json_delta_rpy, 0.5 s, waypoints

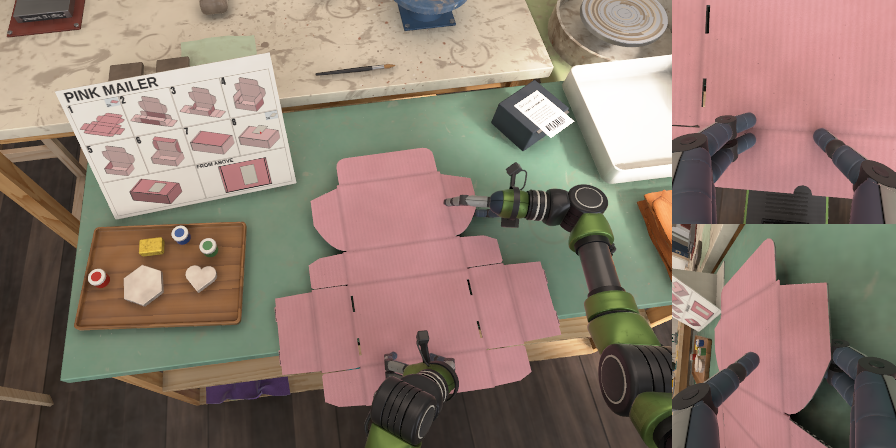R 776 -135 907, 42 66 -62, 10 -72 -69, 50, tips 0 -34 145, 12 33 147, -12 33 147. L 468 24 879, 45 6 -89, -1 -100 -7, 58, tips 0 39 146, 12 -36 147, -12 -36 147. Base. Camera 318 165 1828, 44 -3 -90, -12 -99 -3

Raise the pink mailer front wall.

{"right": {"position": {"x": 0.0, "y": -0.1, "z": -0.3}, "rotation": {"roll": 0.1, "pitch": 0.0, "yaw": 0.0}, "thumb": {"thumb_x": 0.0, "thumb_y": -0.2, "thumb_z": 0.0}, "index": {"index_x": 0.0, "index_y": -0.1, "index_z": 0.0}, "middle": {"middle_x": 0.0, "middle_y": 0.1, "middle_z": 0.0}}, "left": {"position": {"x": 97.3, "y": 38.3, "z": 18.4}, "rotation": {"roll": 1.7, "pitch": -16.9, "yaw": -11.2}, "grip": 0.48, "thumb": {"thumb_x": 0.0, "thumb_y": 0.6, "thumb_z": -0.2}, "index": {"index_x": 0.0, "index_y": -1.4, "index_z": 0.0}, "middle": {"middle_x": 0.0, "middle_y": -1.4, "middle_z": 0.0}}}
